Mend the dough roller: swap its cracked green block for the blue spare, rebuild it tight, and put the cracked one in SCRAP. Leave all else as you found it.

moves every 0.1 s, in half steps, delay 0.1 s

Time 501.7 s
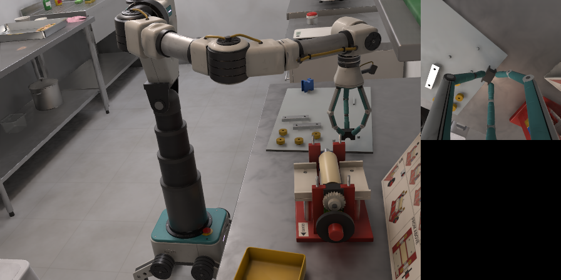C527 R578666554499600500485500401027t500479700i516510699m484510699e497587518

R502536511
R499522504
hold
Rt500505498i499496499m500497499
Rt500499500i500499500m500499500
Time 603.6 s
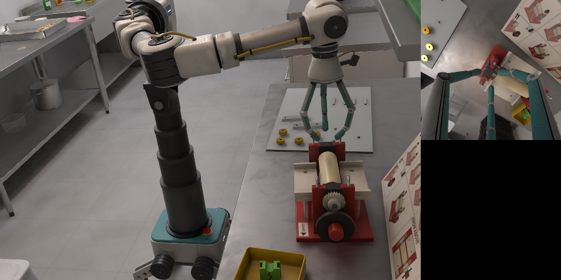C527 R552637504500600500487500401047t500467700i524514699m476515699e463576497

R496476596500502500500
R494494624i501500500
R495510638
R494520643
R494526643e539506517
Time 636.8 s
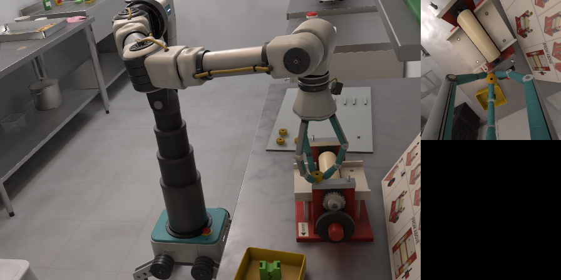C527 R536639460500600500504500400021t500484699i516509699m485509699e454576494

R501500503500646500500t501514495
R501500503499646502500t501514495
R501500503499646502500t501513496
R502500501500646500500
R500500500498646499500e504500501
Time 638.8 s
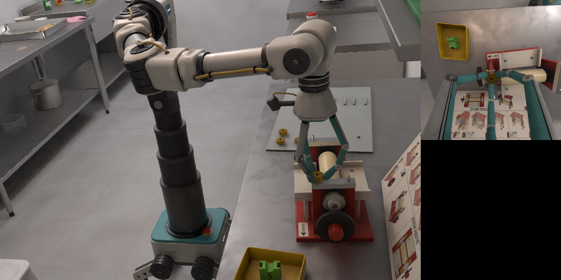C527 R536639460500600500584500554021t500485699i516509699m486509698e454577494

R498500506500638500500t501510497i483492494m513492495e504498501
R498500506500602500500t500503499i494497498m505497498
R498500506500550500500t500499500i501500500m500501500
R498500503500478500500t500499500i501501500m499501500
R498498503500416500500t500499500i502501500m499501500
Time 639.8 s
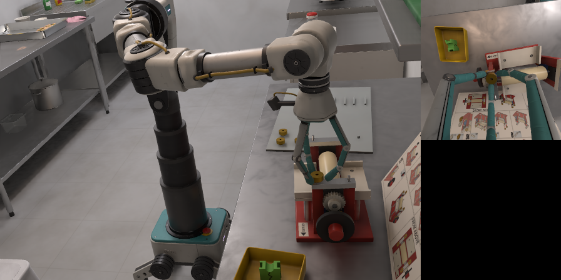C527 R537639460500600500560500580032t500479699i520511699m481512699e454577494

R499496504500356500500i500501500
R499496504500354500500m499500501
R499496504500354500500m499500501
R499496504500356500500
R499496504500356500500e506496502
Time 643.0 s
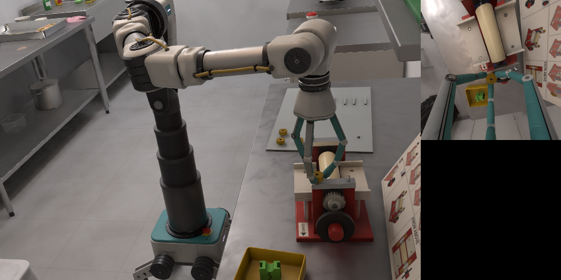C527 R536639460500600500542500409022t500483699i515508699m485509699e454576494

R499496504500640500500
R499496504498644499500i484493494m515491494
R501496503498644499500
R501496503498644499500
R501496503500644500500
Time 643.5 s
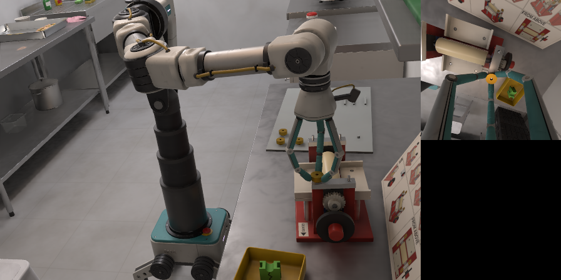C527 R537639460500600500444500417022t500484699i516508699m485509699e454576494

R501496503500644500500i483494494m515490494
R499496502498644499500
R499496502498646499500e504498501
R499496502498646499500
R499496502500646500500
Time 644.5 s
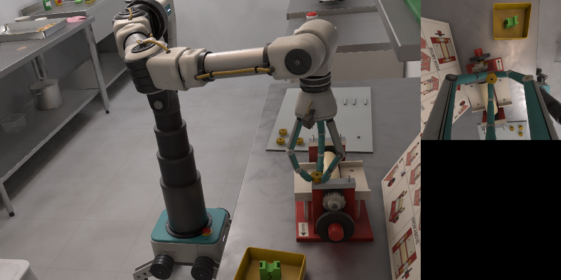C527 R537639460500600500455500590021t500484699i515510699m485508699e454577494

R498496503500644500500t500510497i483491494m516492495
R497496505500646500500
R497496505499646502500i483492494e506498502
R497496505499644502500i482493494
R497496505500644500500
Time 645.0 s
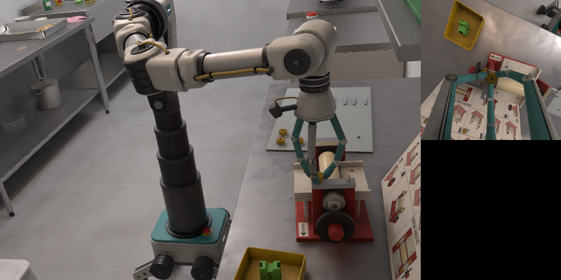C527 R537639460500600500555500583021t500483699i516509700m485508700e454577494

R497496505500644500500
R497496505500644500500t500512496i481492493m517492494
R498496506500638500500t500509497i486494495m513494495
R498496506500600500500t500503499i495498499m504498499
R498496506500550500500t500499500i501500500m499500500
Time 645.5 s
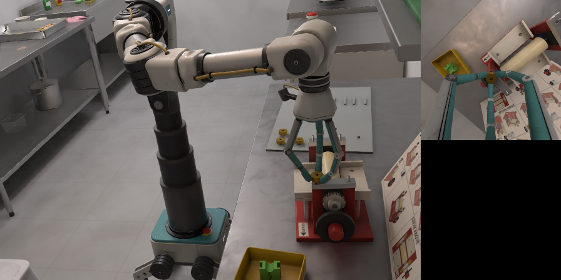C527 R536639460500600500600500501022t500483699i516509700m485508700e454577494

R498496503500478500500t500499500i501501500m499500500
R498496503500418500500t500498500i502501500m499501500
R499498502500378500500t500498500i502502500m499501500
R499498502500360500500t500496500i504502500m496503500
R499498502500356500500m496503499e506492502
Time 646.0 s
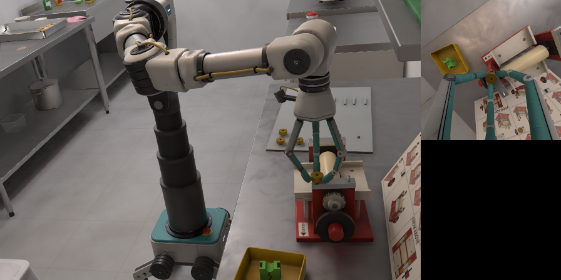C527 R537639460500600500592500540029t500480699i518510700m482509700e454578494

R499496502500356500500t500497500m498502500
R499496502500356500500
R499496502500356500500
R501498503500356500500
R499496504500356500500
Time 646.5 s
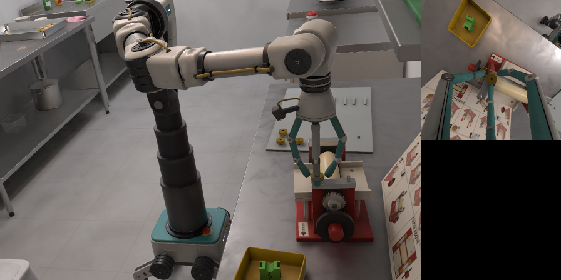C527 R537639460500600500501500600035t500476699i521512700m479512700e455576494

R499496504501356498500
R499496504501356498500
R499498504500356500500
R499496504498356499500
R498496506500354500500
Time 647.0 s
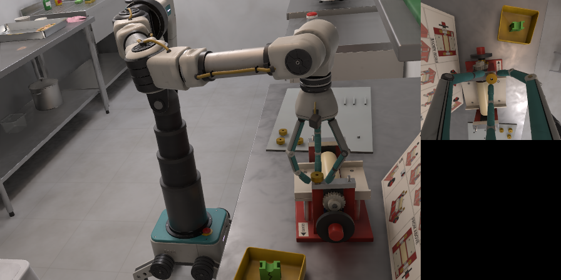C527 R537639460500600500420500560035t500476699i521512700m479512700e455577494

R498496506500354500500
R497496505500356500500
R498496506501356498500
R497496505501356498500
R497496505500356500500
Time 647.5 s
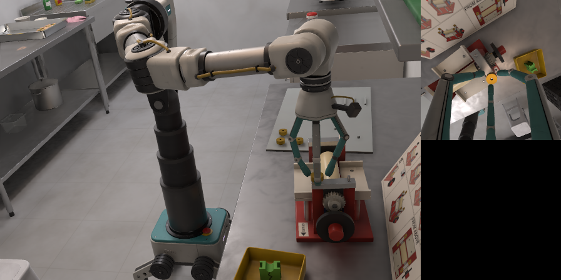C527 R537639460500600500408500461035t500476699i521512700m479512700e454577494

R495498504500356500500e504498501
R495498504500356500500
R496496502500356500500
R496496502500356500500
R498496503500356500500
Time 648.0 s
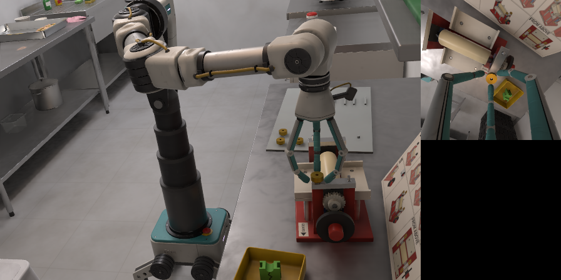C527 R537639460500600500488500401035t500476699i521512700m479512700e454576494

R498496503500362500500t500502500i497499500m503498500
R498496503500398500500t500505500i495498500m505497500
R496496502500442500500i495497500m505497500
Rt500505500i495497500m505497500
R498498503t500505500i495497499m501500499
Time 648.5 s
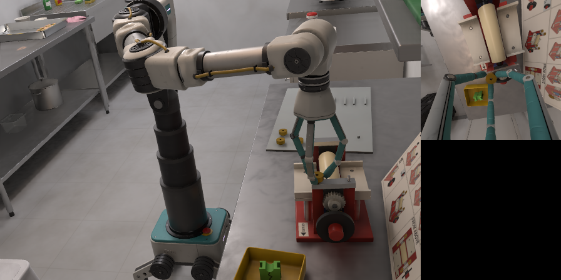C527 R537639460500600500560500420025t500481699i516509700m484509700e453576494

Rt500501500i499500499
R498498503500500500500t500505498i491495497m510495497
Rt500510496i485491494m517490494
Rt500511496i484490494m518490494
R498496503500524500500i485491494
R499496504500570500500
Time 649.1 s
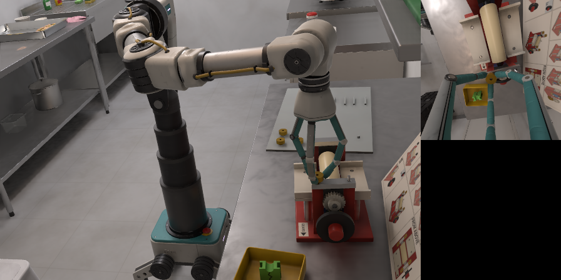C527 R537639460500600500560500420022t500483699i515508699m485508699e454576494

R499496504500610500500i484492495m516491494
R499496504500634500500i483494494e506498502
R499496504500642500500
R499496504498644499500
R499496504498644499500
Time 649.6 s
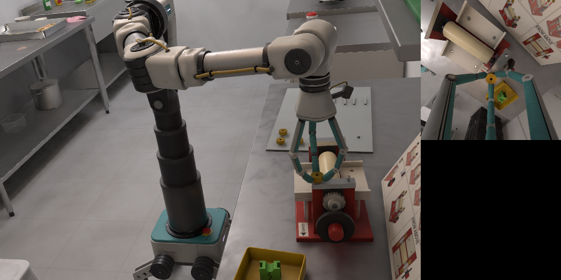C527 R537639460500600500483500402021t500484699i516508699m485509699e454576494

R499496504500644500500
R501496503500644500500i483494494m515489494
R501496503500644500500
R501496503498644499500
R499496504498644499500
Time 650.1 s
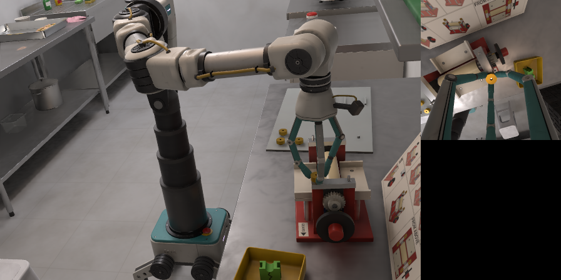C527 R537639460500600500406500465021t500484698i515508699m485509699e454577494

R498496503500646500500i482493494m516488494e504496501
R499496502500646500500t500512497i479492493m518487493
R499496502500644500500t500514496i477491492m520486492
R499496504500644500500t500512496i479493493m518488493
R498496503500644500500t500513495i477491491m521486491
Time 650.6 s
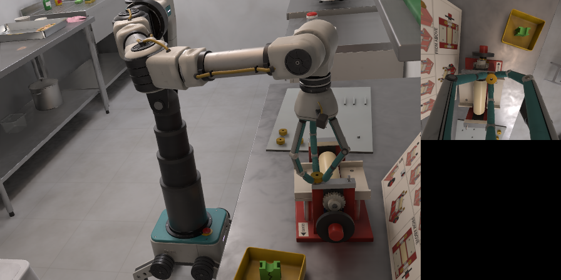C527 R537639460500600500430500571021t500484699i515509699m485509699e454576494

R498496503500646500500t500514495i476491491
R498496503500644500500
R498496503498644499500
R498496503498644499500
R498496503500646500500
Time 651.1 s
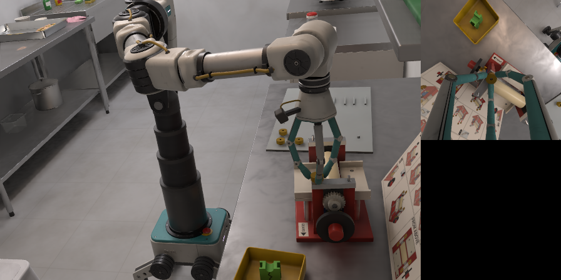C527 R537639460500600500526500596021t500484698i515509699m485509699e454577494

R499496504500646500500
R499496504500644500500
R499496504499644502500
R499496504500644500500e506500502
R499498504500622500500t500507498i488496496m511493496
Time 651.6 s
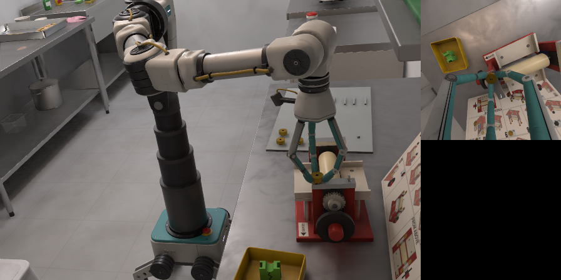C527 R536639460500600500594500535021t500484698i515508699m485508699e454578494

R498496503500580500500t500501500i501500500m501500500
R498498503500514500500t500499500i501501500m500501500
R498498503500444500500t500499500i501501500m499501500
R499498502500392500500t500498500i501502500m498501500
R499496502500366500500t500498500i502502500m498501500
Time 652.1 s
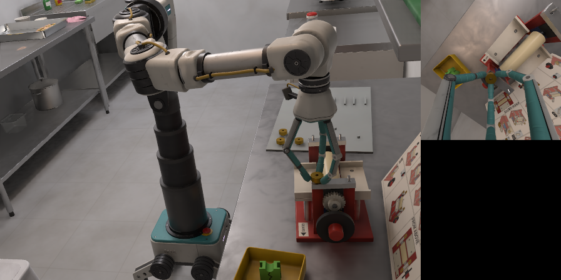C527 R537639460500600500598500521026t500481699i517509700m483510700e454577494

R499496502500358500500t500497500i503502500m497502500
R499496502500356500500i503501500
R499496502500356500500t500498500i502501500
R499496502500356500500
R499498504500356500500t500499501e506496502
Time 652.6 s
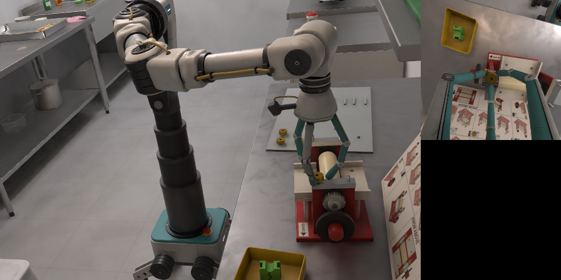C527 R537639460500600500541500591034t500477699i520511700m480512700e454577494

R499498504500356500500
R499496504501356498500t500499500
R499496504501356498500
R499496504500356500500
R499498504498356499500
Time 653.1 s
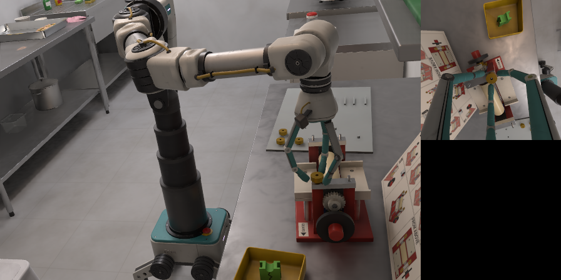C527 R537639460500600500442500582035t500476699i521512700m480512700e455577494

R499496504500356500500
R497496505500356500500
R497496505500356500500
R497496505501354498500
R497496505501354498500
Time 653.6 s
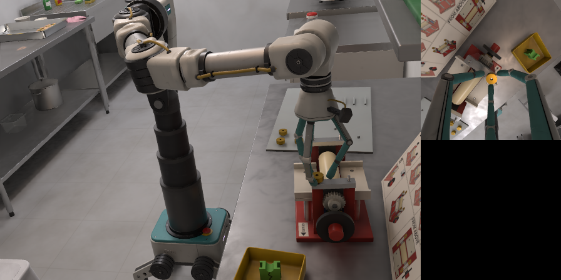C527 R537639460500600500400500491035t500476699i521512700m480512700e455577494

R497496505500356500500
R497498505500356500500e503492499
R497498505500356500500
R496496502500356500500
R496494502500356500500
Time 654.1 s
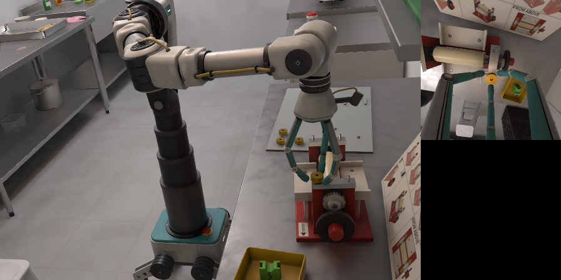C527 R537639460500600500467500405035t500476699i521512700m480512700e454576494

R495496504500356500500
R495498504500356500500
R496498502500380500500t500505500i495498500m505497500
R496498502500422500500
R498496503500462500500t500505500i495497500m505497500
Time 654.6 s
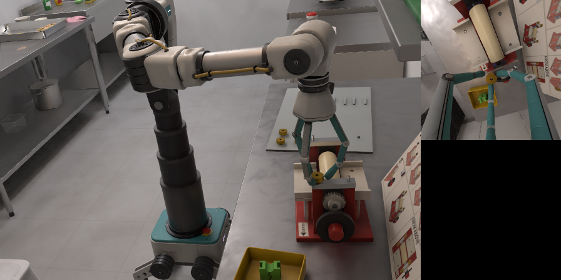C527 R536639460500600500551500414029t500479699i518511700m482510700e453576494

Rt500505500i500499499m501499499
Ri500499499
Rt500501500i498498499m503499499
R498496503500500500500t500505498i489494497m511494497
Rt500512495i482490494m519489493
R498496503500508500500t500516494i477488492m523487491
R498496503500546500500i478490492
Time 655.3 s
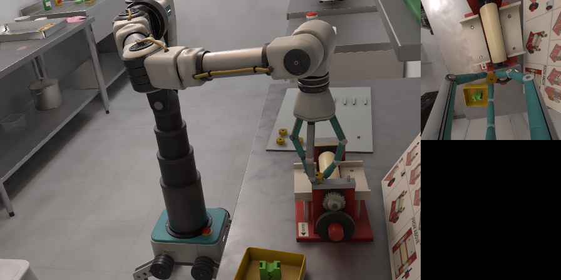C527 R536639460500600500560500420022t500484699i516509699m485509699e453576494

R499496504500590500500m522487491
R499496504500624500500
R499496504500640500500i478491492
R501496503500644500500
R501496503500644500500
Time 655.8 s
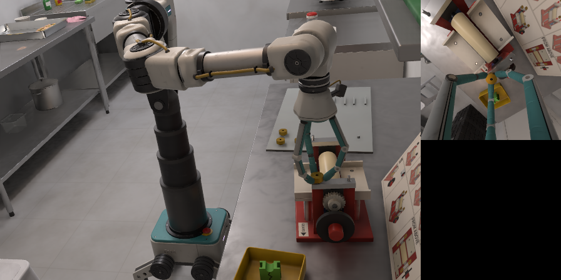C527 R537639460500600500504500400021t500485698i516508699m485509699e454576494

R501496503500644500500
R498496503498644499500
R498496503498644499500t500514495i478492492m521486491e507498500
R499496502500644500500
R499496502500646500500
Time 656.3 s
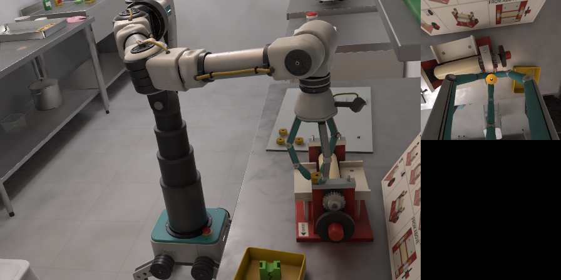C527 R537640460500600500410500456021t500485698i515509699m485509699e454577494

R498496503500646500500
R498496503499644502500
R498496503500644500500
R498496503500644500500
R498496503498644499500
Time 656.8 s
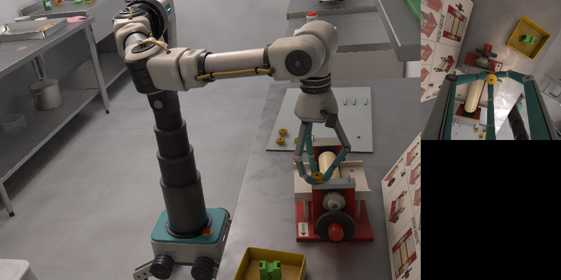C527 R537640460500600500417500555021t500485698i515509699m484508699e454577494

R498496503497644501500e504496501
R498496503499644502500
R498496503500646500500i477492492m522488491
R498496503500646500500
R498496503498646499500
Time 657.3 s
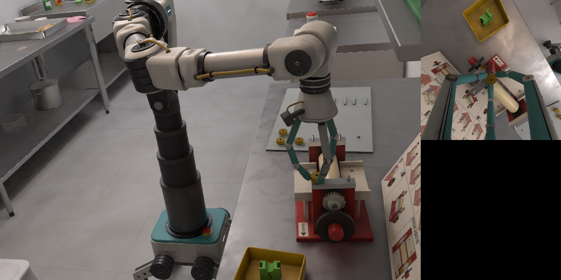C527 R537640460500600500506500600021t500485698i515509699m485509699e454577494

R497496505498644499500
R497496505498644499500
R498496503500644500500
R499496504500644500500
R499496504500638500500t500510497i483494495m517490494
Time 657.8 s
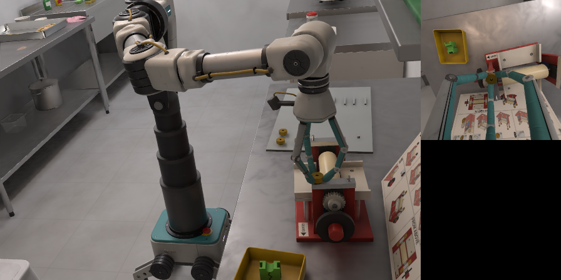C527 R536640460500600500589500545021t500485698i515509699m485509699e454577494

R499496504500600500500t500504499i494498498m506497498
R498496503500550500500t500499500i500501500m500501500
R499498502500480500500i501501500m499501500
R499498502500422500500t500499500i501502500m498501500
R499498502500384500500t500498500i501502500m498501500
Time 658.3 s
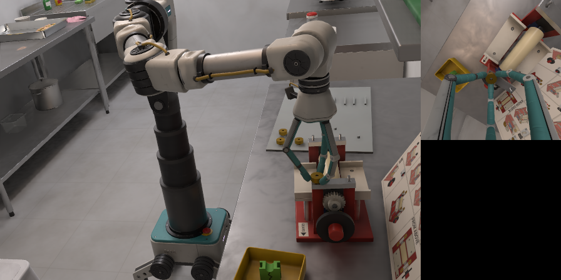C527 R536640460500600500600500498025t500482699i517510699m483510700e454578494

R499496502500368500500t500497500i503502500m497502500e506492502
R499496502500364500500t500497499i502501500
R499496502500362500500t500498500m498501500
R499496502500362500500t500498501i501500500
R501498503500362500500t500498501
